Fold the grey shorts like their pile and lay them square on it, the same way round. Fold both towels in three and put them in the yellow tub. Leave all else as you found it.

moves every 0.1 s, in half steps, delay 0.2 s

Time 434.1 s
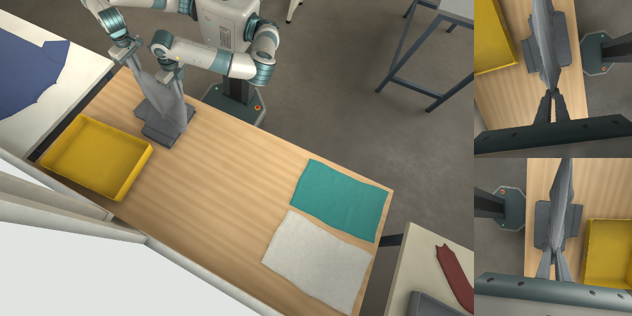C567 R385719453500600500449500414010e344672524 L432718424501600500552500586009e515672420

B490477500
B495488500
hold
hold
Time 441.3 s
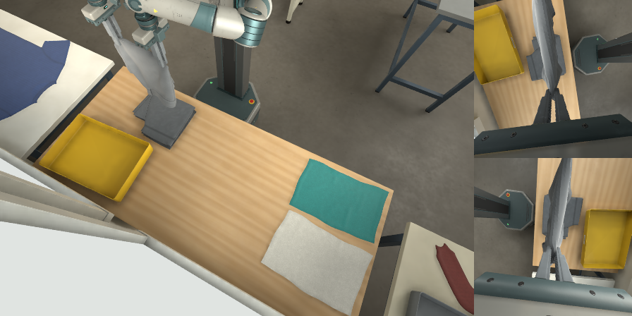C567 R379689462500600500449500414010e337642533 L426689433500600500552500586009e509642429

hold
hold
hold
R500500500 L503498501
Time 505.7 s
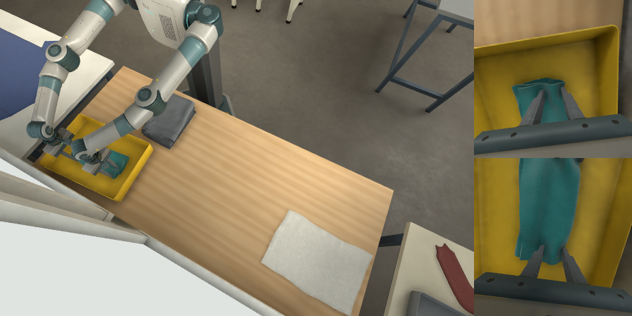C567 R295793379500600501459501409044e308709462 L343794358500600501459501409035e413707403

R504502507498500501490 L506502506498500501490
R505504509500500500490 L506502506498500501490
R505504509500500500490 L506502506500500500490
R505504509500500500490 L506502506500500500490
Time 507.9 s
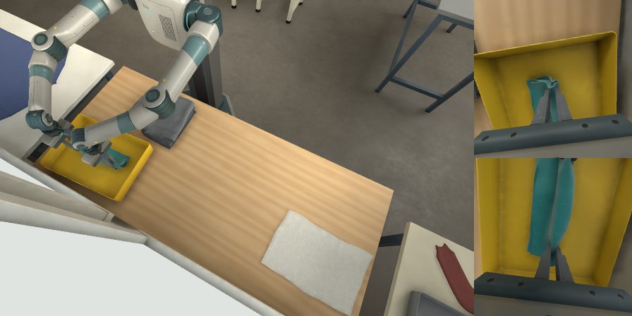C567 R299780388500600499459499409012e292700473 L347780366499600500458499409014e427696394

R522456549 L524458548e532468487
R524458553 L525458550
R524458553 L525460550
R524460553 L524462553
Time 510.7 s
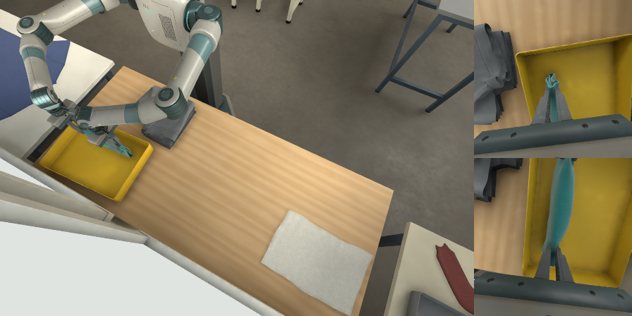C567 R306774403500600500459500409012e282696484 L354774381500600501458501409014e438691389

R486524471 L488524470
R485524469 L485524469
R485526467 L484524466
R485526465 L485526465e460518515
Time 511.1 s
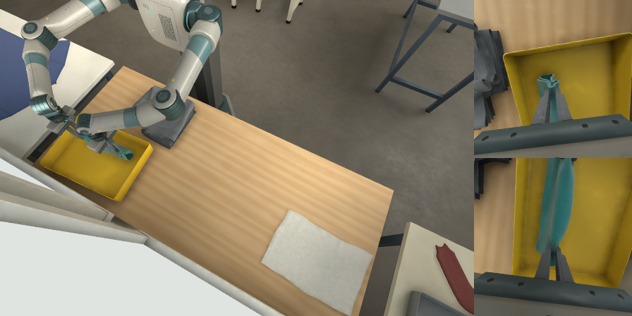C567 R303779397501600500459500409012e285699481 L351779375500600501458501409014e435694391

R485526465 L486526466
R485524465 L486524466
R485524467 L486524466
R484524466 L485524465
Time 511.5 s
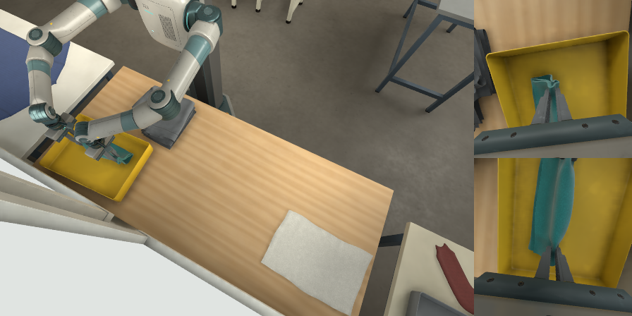C567 R300783391501600500459500409012e290702475 L349783369500600501458501409014e429697393

R484524463 L484524463
R483522461 L483524461
R482520459 L482522459
R484520463 L486522462
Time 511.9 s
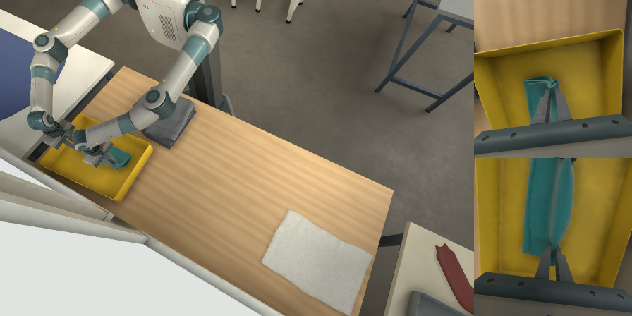C567 R297788385501600500459500409012e298705469 L345788363500600501458501409014e422701397

R490524478 L492524477
R500526496 L501526493497500499500
R503520505 L505518504
hold
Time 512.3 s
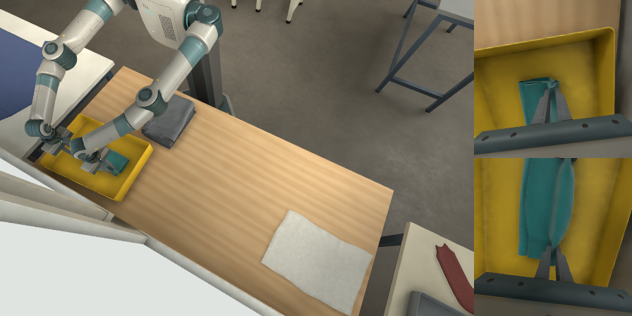C567 R295792380501600500459500409012e306708464 L343792358500600501458501409014e414705402

hold
R503502505 L505502504
hold
hold
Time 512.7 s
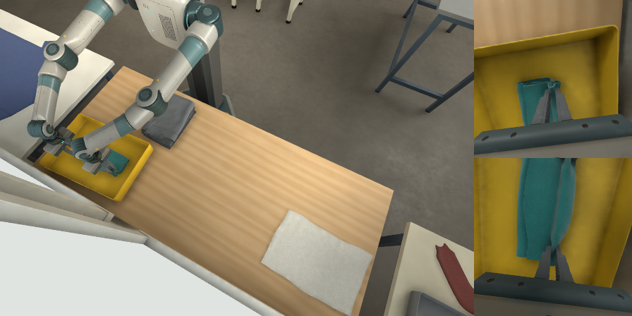C567 R295793380500600500459500409012e306709464 L343793358500600500458500409014e414706402

R503500505500500500509 L505500504500500500507
R502502504 L504500503
R502502504500500500510 L504500503500500500510
R501502502500500500508 L503500501500500500507
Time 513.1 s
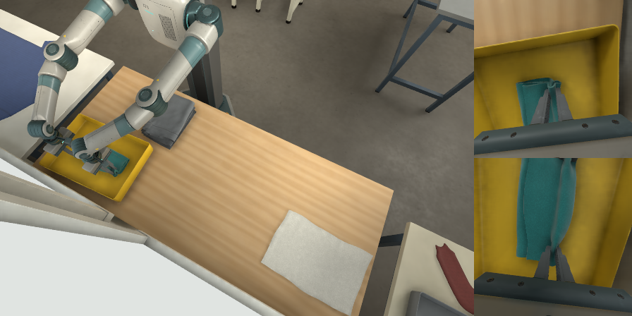C567 R295793380500600500459500409014e306709464 L343793358500600500458500409015e414706402

R502502504500500500509 L504500503500500500508
R501502502 L503500501
hold
hold
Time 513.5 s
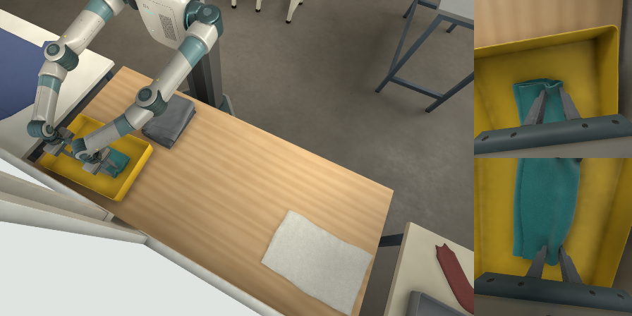C567 R295793380500600500459500409033e306709463 L343793358500600500458500409033e414706403

L502500504
hold
hold
hold
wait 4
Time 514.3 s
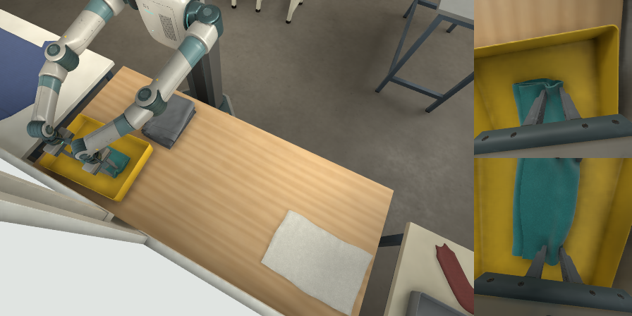C567 R295793380500600500459500409033e307709463 L343794357500600500458500409034e413707403

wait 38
R502502504500500500511 L502500504500500500511
R501502502
L502500504
hold
hold
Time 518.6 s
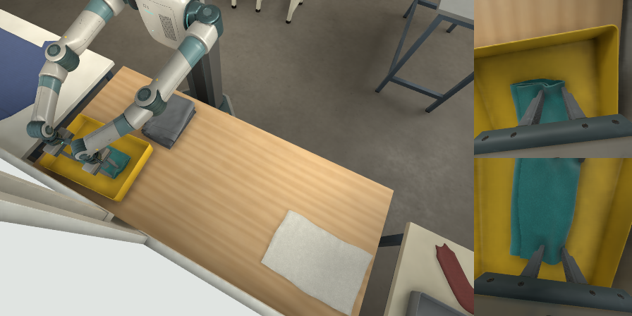C567 R295793380501600500459500409044e307709463 L343794357500600500458500409045e413707403

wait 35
R504502503
hold
hold
hold
hold
hold
hold
hold
hold
hold
R504502503498500501511 L502500504498500501511
L501500502
hold
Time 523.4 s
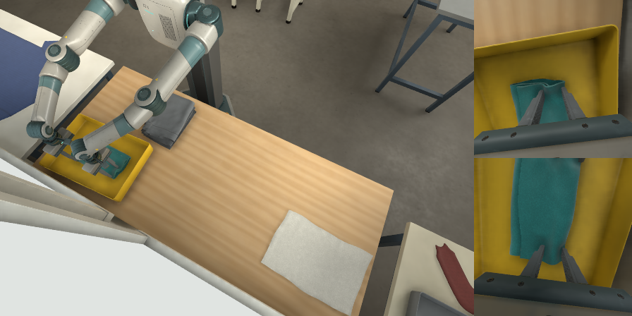C567 R295793379501600500459500409044e308709462 L343794357500600500458500409044e413707403

R502502504
L502500504500500500497
hold
hold
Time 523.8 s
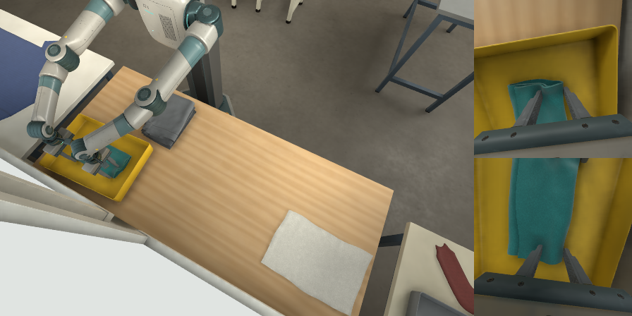C567 R294793379500600500459500409055e307709463 L343794357500600500458500409053e413707403

hold
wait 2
R504480503 L504478503500500500503
R504458503 L504456503
R501438502e491466496 L503436501
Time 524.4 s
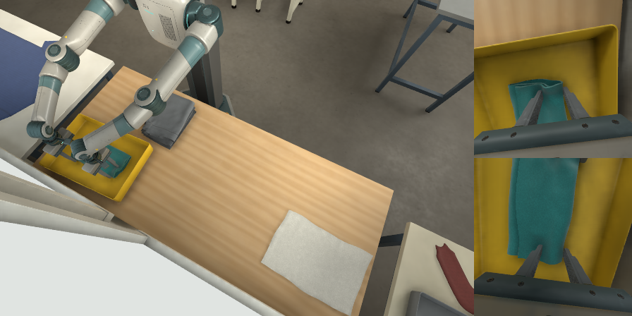C567 R295793379500600500459500409055e307709463 L343793357501600500458500409056e412707404

R504430507e484458500 L504428507
R513420525500502500500 L513420525e540448474
R525412546 L525412541501502502500e563436461
R534402561500504500500 L533402557e573434458
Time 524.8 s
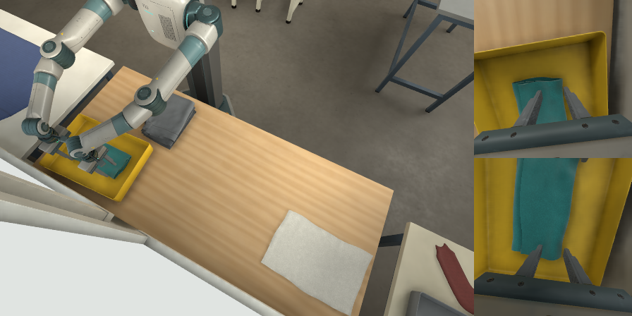C567 R295782380500600500459500409055e302701465 L343782358500600500458500409056e417699400

R538396570502504499500 L537396564500504500500e569434464
R540394574502504499500 L536394567500504500500e561438474
R538394570502504499500 L534396563502504499500e552436483
R529420553 L529422548e531458490
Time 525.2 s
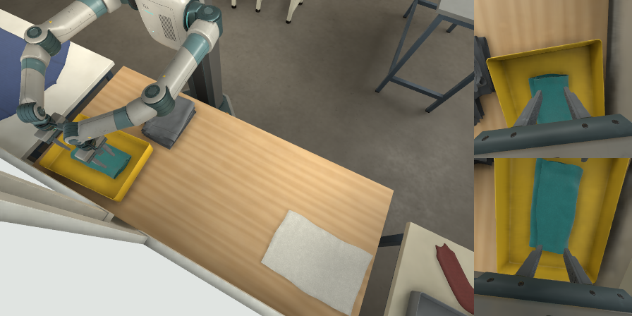C567 R301766391499600499456499410055e289691476 L349765367500600499456499410056e431687392

R517456532
hold
hold
hold
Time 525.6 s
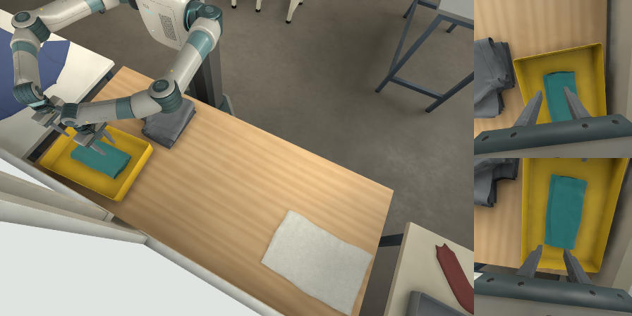C567 R304756397499600499455499411055e284686481 L353756373500600499456499410056e436681390

hold
hold
L502496504
B500504500
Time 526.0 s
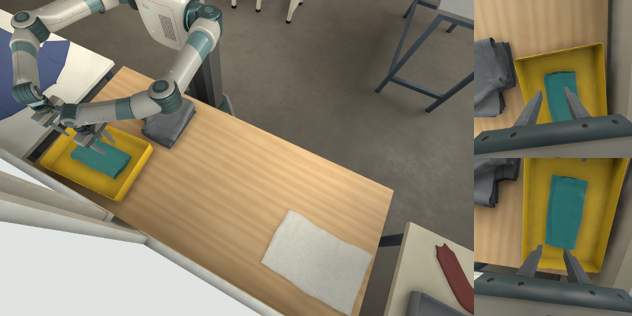C567 R304756397500600500455500410055e285686480 L352756373500600500456500410056e436681390

B500508500
B500514500
B500519501
B500525501
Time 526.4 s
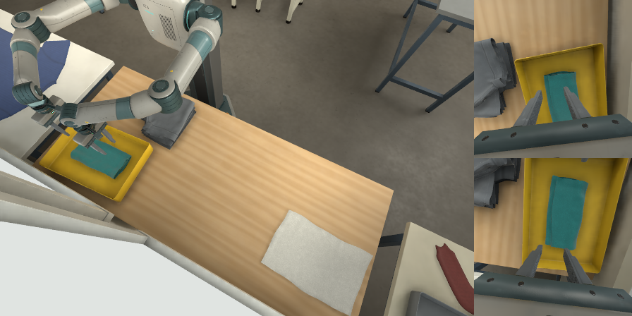C567 R306756396500600500455500411055e287686479 L353756372501600500456500410056e438681389

B500529501
B499533501
B499538502
B499543502
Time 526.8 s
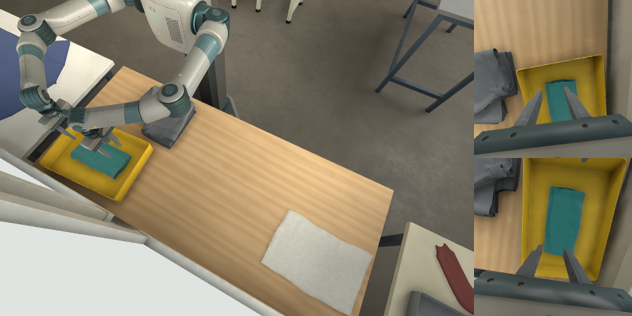C567 R318756390500600500456500410055e297686473 L365756366500600500456500410056e449681383

B500547502
B500551502
B500555502
B499559502
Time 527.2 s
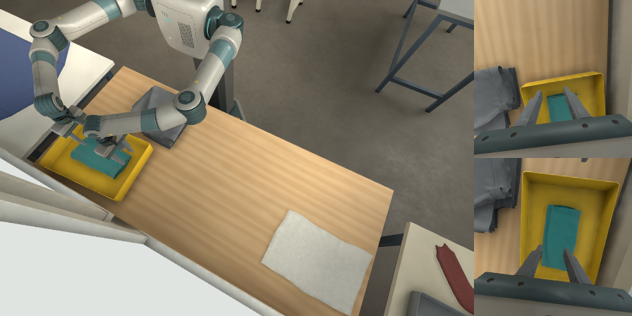C567 R332756382500600500456500410055e315686463 L380756358500600500456500410056e466681374

B499562502
B499565503
B499568503
B499571503
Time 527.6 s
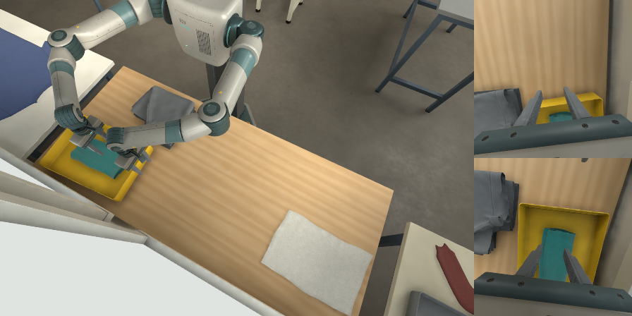C567 R355756369500600500457500410055e337686451 L403756346500600500457500410056e490681363

B499573502
B499575503
B499576503
B499577503
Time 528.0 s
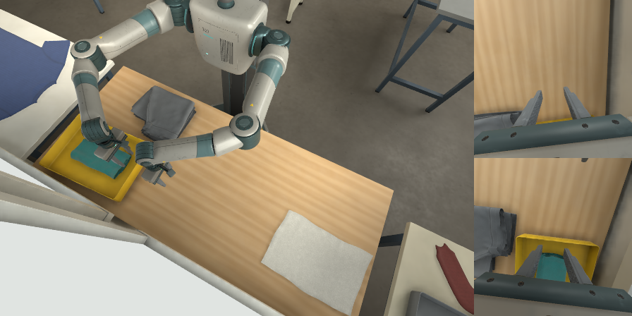C567 R382756355500600500457500410055e364686436 L431756332500600500458500409056e517681349

B499578503
B499579503
B500580503
B500579503
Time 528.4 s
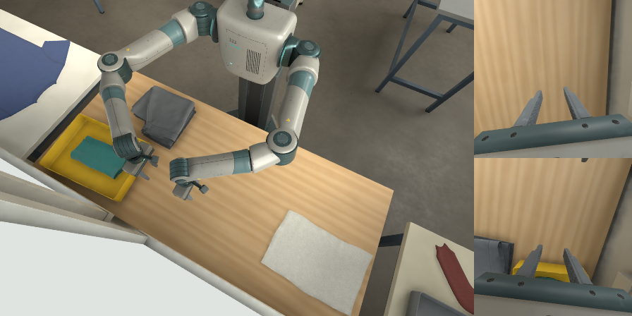C567 R416756337500600500458500409055e394686420 L464756315500600500459500409056e547681335

B499579503
B499578503
B499577503
B499575503
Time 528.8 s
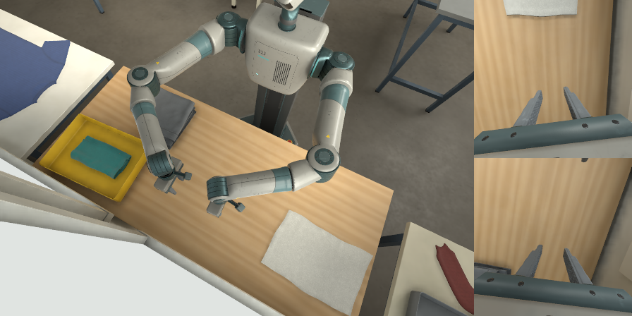C567 R443756323500600500459500409055e423686404 L491756301500600500459500409056e578681320

B499573503
B499571502
B499569502
B499566502
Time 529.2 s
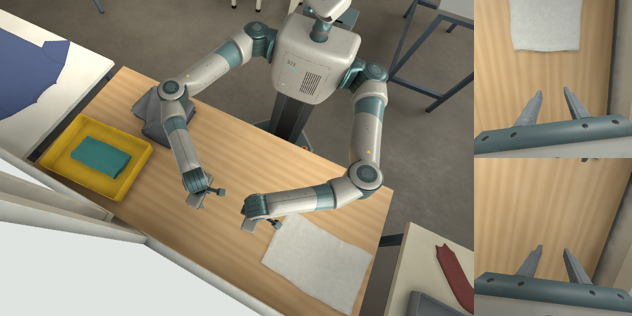C567 R472756309500600500460500408055e451686389 L521756287500600500460500408056e606681307

B499563503
B499560503
B500557502
B500553502
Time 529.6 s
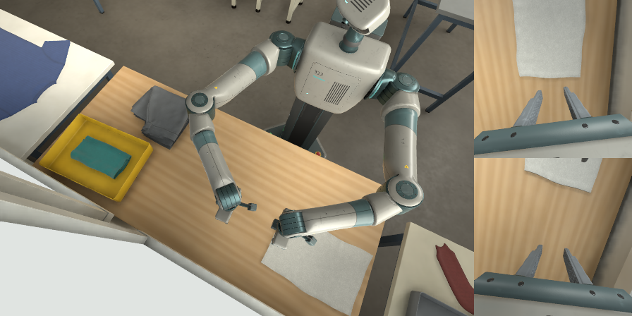C567 R497756296500600500460500408055e475686377 L546756275500600500461500408056e631681295

B500548502
B499544502
B499540501
B500535501
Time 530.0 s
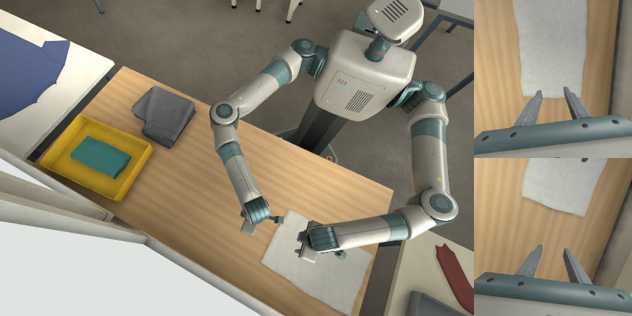C567 R519756285500600500461500408055e494686367 L569756264500600500461500408056e651681287

B500530501
B500525501
B500521501
B500516501
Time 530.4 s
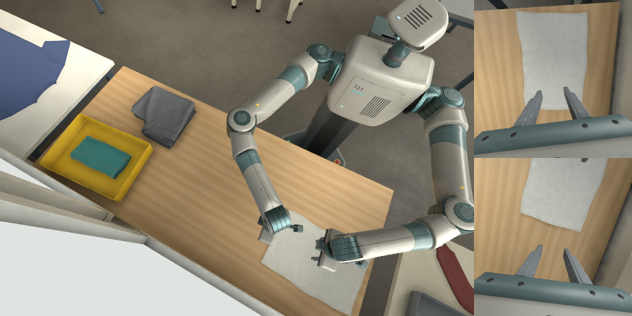C567 R532756279500600500461500408055e506686361 L581756259500600500461500408056e663681281

B500510500
B500505500
hold
hold
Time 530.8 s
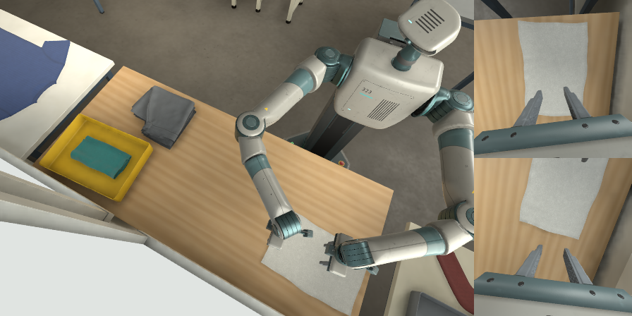C567 R536756277499600500461500408055e511686359 L585756256500600500462500408056e667681279

hold
hold
hold
L504500503
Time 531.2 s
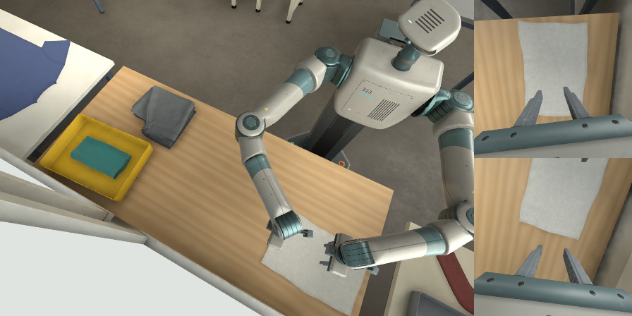C567 R536756277500600500461500408055e511686359 L585756257500600500462500408056e667681279

R501508502e506514494 L501508502e492514502
R501522502e506528494 L501522502e492528502
R501542502e506548494 L501540502e492548502
R501556502e506560494 L501556502e494562501
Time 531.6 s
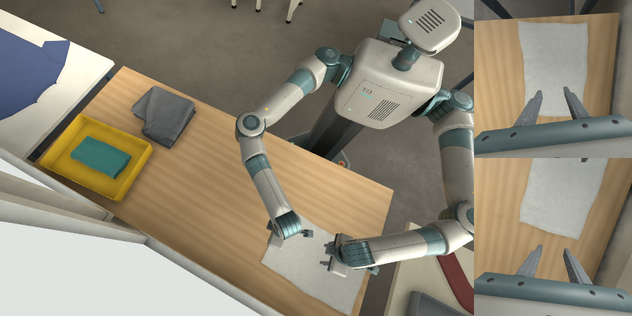C567 R536757277500600500461500408055e511687359 L585757257500600500462500408056e667682279

R501564502e506566494 L503564501e494568501
R503562501e506564494 L503564501e494566501
R502558504e506562494 L504560503e494564501
R502556504e506562494 L502556504e494562501
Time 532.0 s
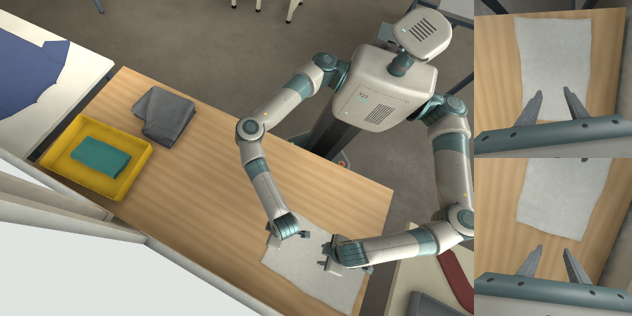C567 R536768277500600500461500408055e511697359 L585768256500600500462500408056e667692279

R502548504e504554495 L502548504e494556501
R501546502e506552494 L501546502e492554502
R501548502e506554494 L501548502e492554502
R501550502e506556494 L501548502e495556503
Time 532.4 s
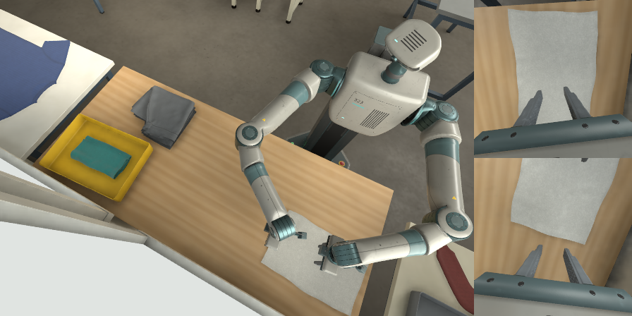C567 R536776277500600500461500408055e511706359 L585776257500600500462500408056e667701279

R503542501e506554494 L501540502e495552503
R503526501 L501526502e496540502
hold
hold
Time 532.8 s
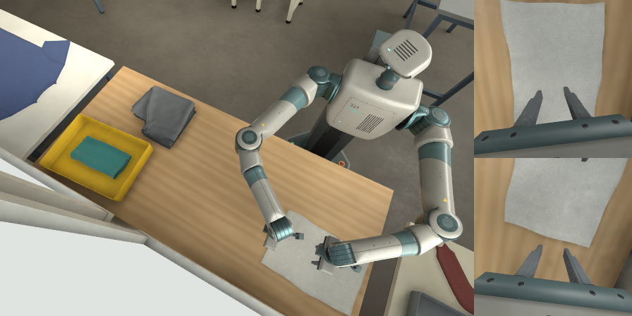C567 R536785277500600500461500408055e511715359 L585785257500600500462500408056e667710279

L504500503
hold
hold
R501498502
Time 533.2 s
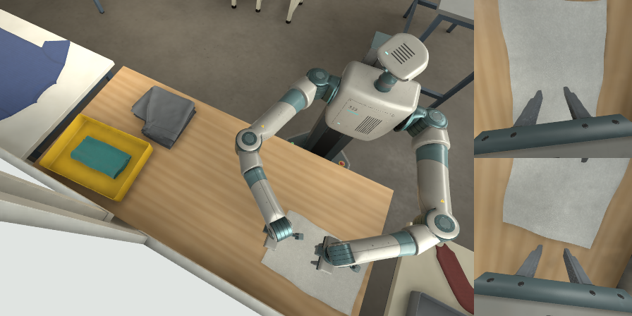C567 R536785277500600500461500408055e511715359 L585785257500600500462500408056e667710279

R515496503498508501500 L508496493498508501500
R540490506496520500500 L517492477496520500500
R563486507494530501500 L528486460494530501500
R575484507492536502500 L532486451492536502500
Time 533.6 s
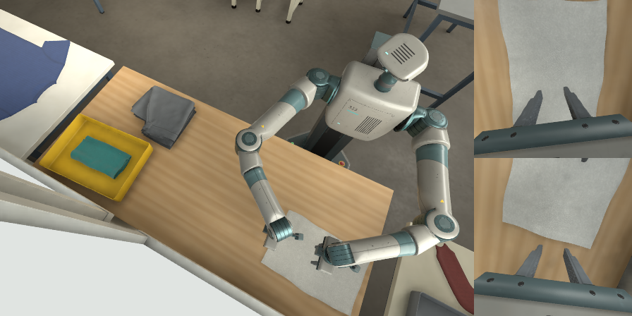C567 R537785277500600500459500409055e511715359 L586785256500600500460500409056e668710279

R577486508492538502500 L533484448492538502500
R578486510492540502500 L533486448492540502500
R576486511493540499500 L532486451492540502500
R575486509493538499500 L532486451490540503500
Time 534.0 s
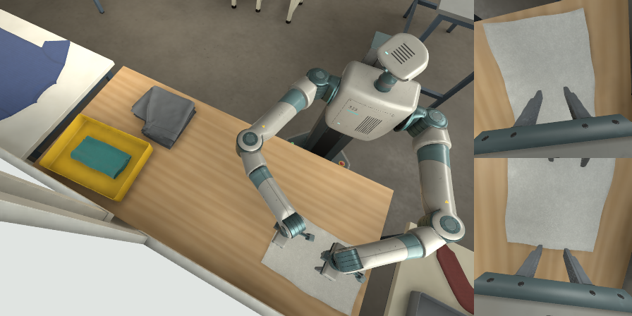C567 R549783278498600495441495419055e512714357 L591783247499600496441496419056e673710278

R577486508493538499500e528490476 L532484451489538501500
R577484508492538502500e531488474 L532484451489538501500
R584486504491540500497e539488467 L532488451491540500497e520498498
R597492497490542499500e550496462 L530492451488542500500e519500497
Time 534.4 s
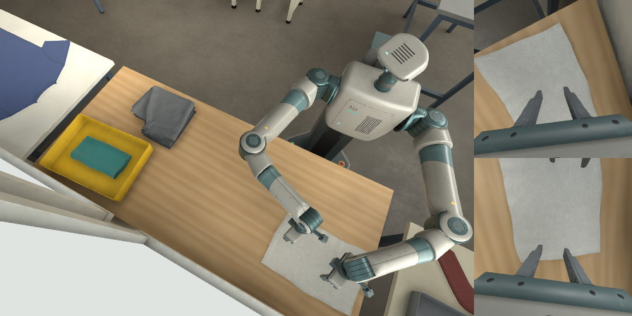C567 R562781279496600491424491436055e516712354 L596781238496600491424491436056e678709277

R607498492489544497500e559498454 L530496451487544498500e518498499
R613500486489546497500 L530498451487544498500
R615500485486546496497 L529500452487546498496
R615500485486546496500 L530500454487546498500
